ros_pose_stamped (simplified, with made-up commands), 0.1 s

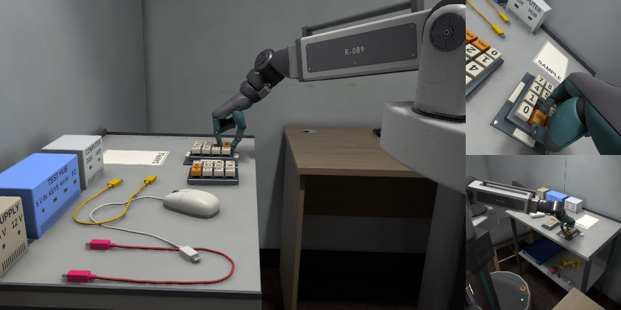R 317 -488 46, -1 0 -100, 93 -36 -1, 4, tips 15 30 122, 16 65 122, 7 33 71, -8 28 64, -17 31 56. Base. Camera 622 562 350, -28 -91 -29, -96 29 2
pose: {position: {x: 0.3168, y: -0.4878, z: 0.0461}, orientation: {x: -0.825, y: -0.565, z: 0.002, w: 0.002}}
gripper: {position: 0.0043}
thumb: {thumb_x: 0.0150, thumb_y: 0.0296, thumb_z: 0.1217}
index: {index_x: 0.0156, index_y: 0.0649, index_z: 0.1225}
middle: {middle_x: 0.0071, middle_y: 0.0328, middle_z: 0.0705}
ring: {ring_x: -0.0079, ring_y: 0.0284, ring_z: 0.0644}
little: {little_x: -0.0167, little_y: 0.0315, little_z: 0.0560}
base: {forward: 0.0000, left: 0.0000, turn_left: 0.000}

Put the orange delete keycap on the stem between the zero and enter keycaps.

pose: {position: {x: 0.3172, y: -0.4876, z: 0.0499}, orientation: {x: -0.825, y: -0.565, z: 0.002, w: 0.002}}
gripper: {position: 0.0128}
thumb: {thumb_x: 0.0150, thumb_y: 0.0226, thumb_z: 0.1217}
index: {index_x: 0.0146, index_y: 0.0719, index_z: 0.1235}
middle: {middle_x: 0.0071, middle_y: 0.0328, middle_z: 0.0735}
ring: {ring_x: -0.0079, ring_y: 0.0284, ring_z: 0.0674}
little: {little_x: -0.0167, little_y: 0.0305, little_z: 0.0600}
base: {forward: 0.0000, left: -0.0002, turn_left: 0.000}
